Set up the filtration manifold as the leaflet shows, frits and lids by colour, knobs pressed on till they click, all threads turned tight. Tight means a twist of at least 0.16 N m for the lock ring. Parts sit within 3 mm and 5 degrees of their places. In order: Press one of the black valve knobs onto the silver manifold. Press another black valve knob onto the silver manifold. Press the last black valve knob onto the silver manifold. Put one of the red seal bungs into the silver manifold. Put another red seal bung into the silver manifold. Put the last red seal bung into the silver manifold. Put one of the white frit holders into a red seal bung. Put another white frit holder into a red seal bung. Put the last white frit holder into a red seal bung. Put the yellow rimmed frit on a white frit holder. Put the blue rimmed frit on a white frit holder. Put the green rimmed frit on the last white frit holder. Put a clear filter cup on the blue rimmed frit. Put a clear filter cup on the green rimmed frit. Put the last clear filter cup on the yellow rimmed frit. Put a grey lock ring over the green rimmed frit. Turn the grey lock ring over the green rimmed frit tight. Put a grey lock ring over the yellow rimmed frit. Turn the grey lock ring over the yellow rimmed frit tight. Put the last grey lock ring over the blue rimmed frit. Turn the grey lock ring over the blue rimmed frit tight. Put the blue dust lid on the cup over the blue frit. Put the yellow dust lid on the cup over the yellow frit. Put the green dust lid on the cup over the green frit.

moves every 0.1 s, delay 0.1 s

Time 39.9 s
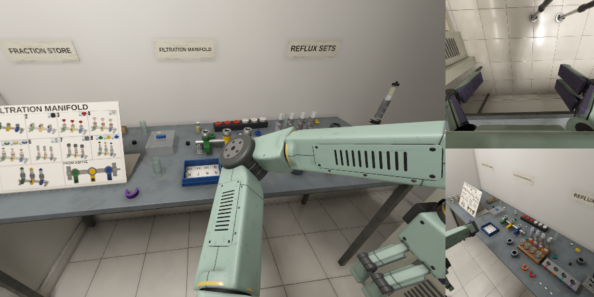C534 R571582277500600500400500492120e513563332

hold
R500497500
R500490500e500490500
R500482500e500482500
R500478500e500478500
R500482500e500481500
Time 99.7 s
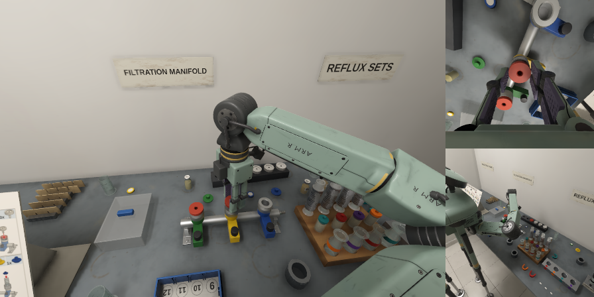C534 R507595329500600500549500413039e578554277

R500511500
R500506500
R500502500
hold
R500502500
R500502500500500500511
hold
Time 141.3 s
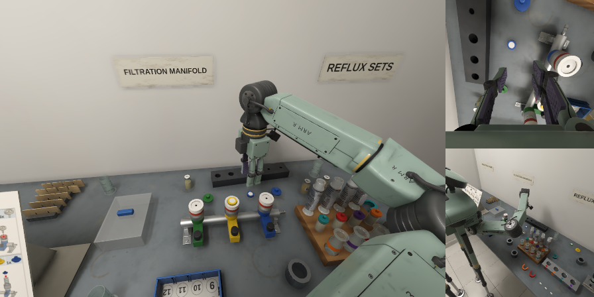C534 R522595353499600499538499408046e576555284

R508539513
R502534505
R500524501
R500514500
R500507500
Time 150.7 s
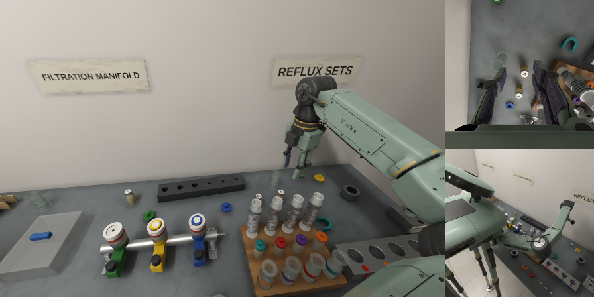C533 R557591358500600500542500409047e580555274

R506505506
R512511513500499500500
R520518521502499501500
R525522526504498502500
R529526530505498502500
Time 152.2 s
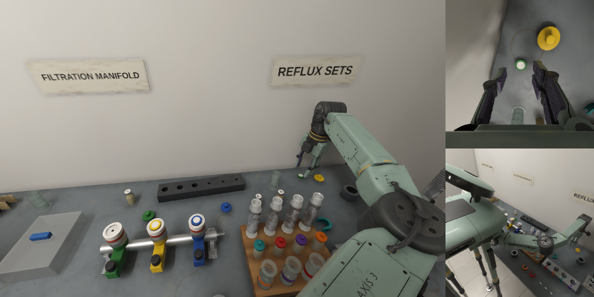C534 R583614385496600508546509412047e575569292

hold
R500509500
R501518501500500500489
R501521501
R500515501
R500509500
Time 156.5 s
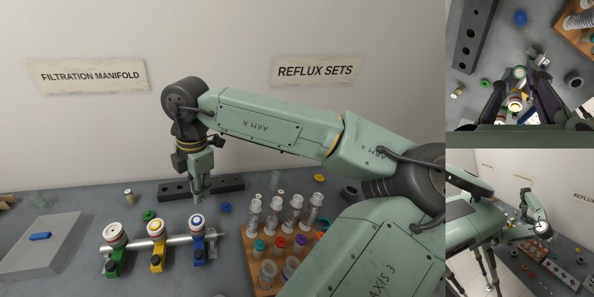C533 R482586327500600503565502424024e564543293

R446500478498497500500e460496538
R447500479498497500500e456498537
R448500479499497500500e453499534
R448501479499497501500e451498530
R452501481e452503527
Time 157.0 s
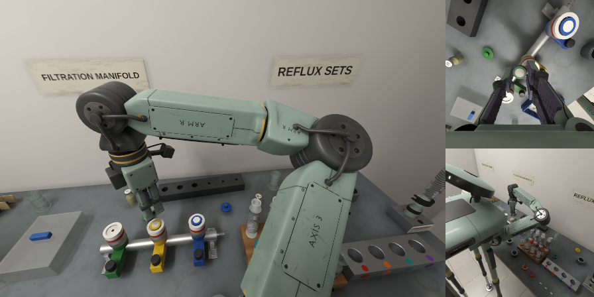C533 R454586315501600501569500427024e542542313

R460500484500498501500e458503521
R470500488e468500512
R481499493
R490500496
hold
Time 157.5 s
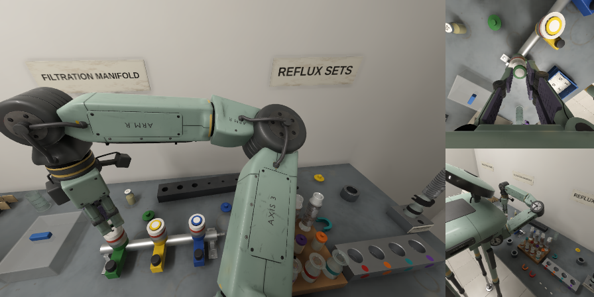C533 R435586308500600500571500429024e523541322

R499500499
hold
hold
hold
R500509502
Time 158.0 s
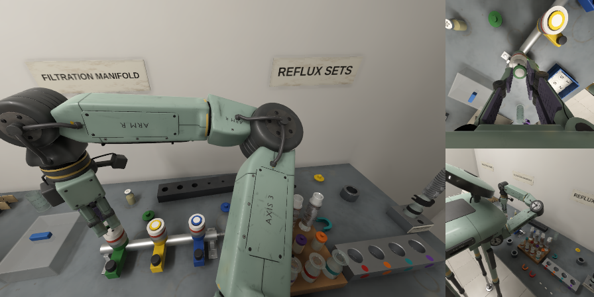C533 R434587307500600500571500429024e522541322

R500518503
R500520503
R500514501
R501507500
hold
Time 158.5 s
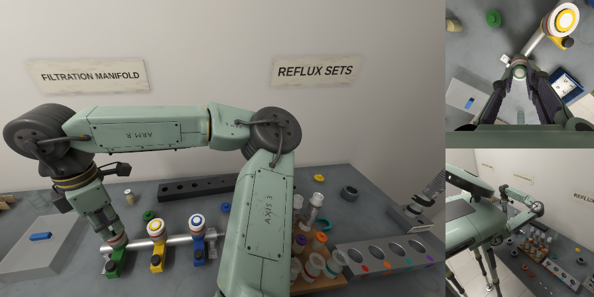C534 R434593308500600500571500429024e523543323

R500502500
hold
R500502500499500500511
hold
hold
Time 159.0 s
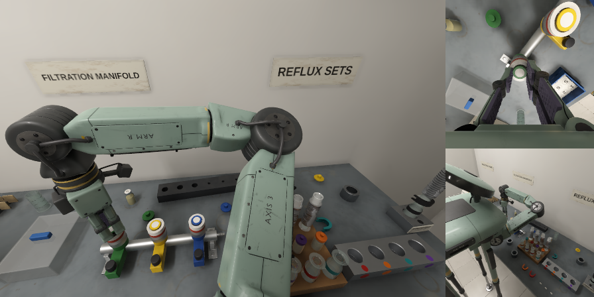C533 R434593308500600500571500429027e523544323

hold
R500501500
R500493500
R502484501500500499519
R509483505
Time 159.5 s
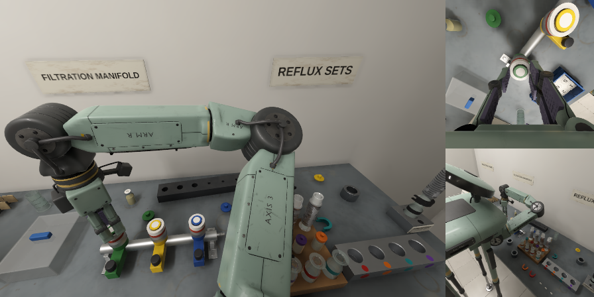C534 R434592308500600500571500429035e523543323

R519489510e518504496
R532495517e531512495
R541499522e540517492
R548501526e545519487
R550503527e545520484
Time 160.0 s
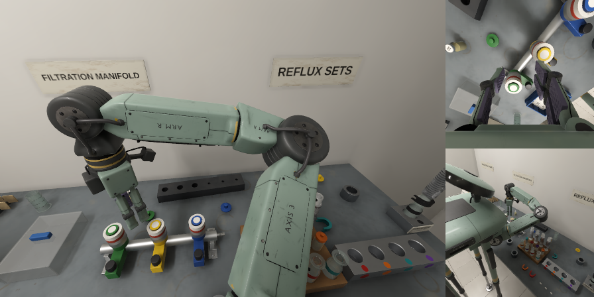C533 R449588316500600500571500429054e534546320

R551504527e544519481
R551505527e543507472
R550505527e540502468
R551505527e536496464
R551505527e531502468
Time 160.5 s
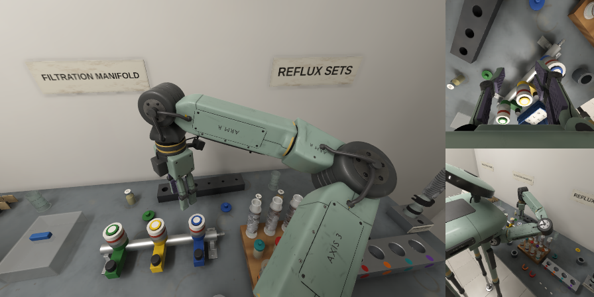C533 R475590330500600499571500429054e557553308

R551505528e527506472
R549505527e522500472
R550505527e519499473
R551504527
R551505527e513503481
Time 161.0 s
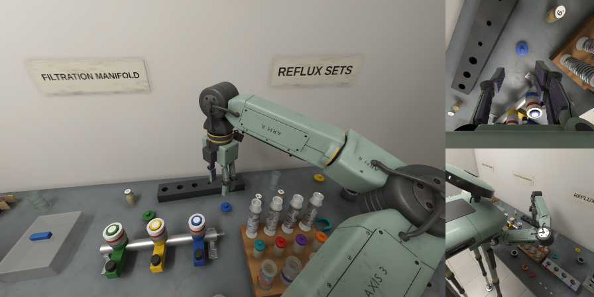C533 R501592344500600499571500429054e570554292

R550505527e510496481
R550504527e508499485
R550504527
R549505527
R549505527
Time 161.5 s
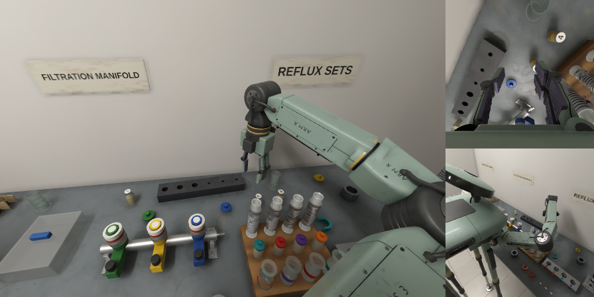C534 R528595358500600499571500429054e575555285

R546505525501500500500
R538504521
R530503517
R518502511
R509501506
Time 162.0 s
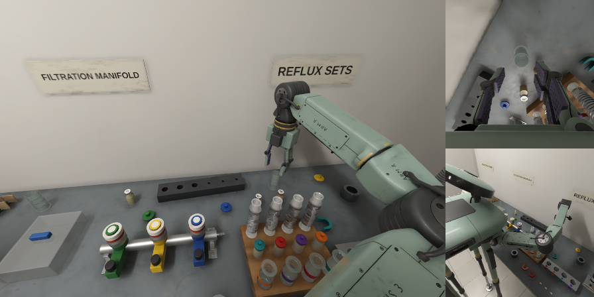C534 R548597368499600500571500429054e576558286

R503500503
hold
hold
hold
hold
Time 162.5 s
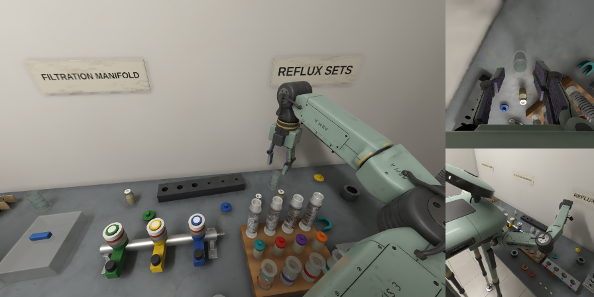C534 R550597370500600500571500429054e576559286

hold
hold
R499500500
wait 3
R501508501e500497499
R502517501e501496496
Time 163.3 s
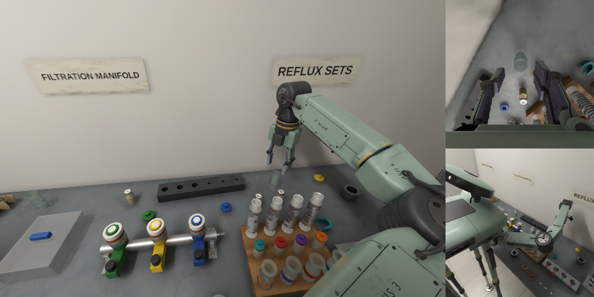C534 R549597370500600500571500429054e576559286

R502523500e503500494
R501523499500500500489e504507497
R500520500
R501514500
R500507500
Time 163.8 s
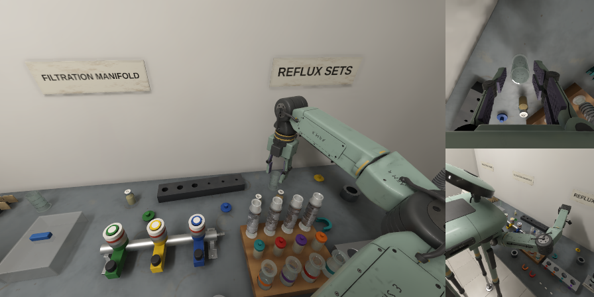C534 R550608370500600500571500429044e577560285

hold
hold
R500500500500500500484
hold
hold
hold
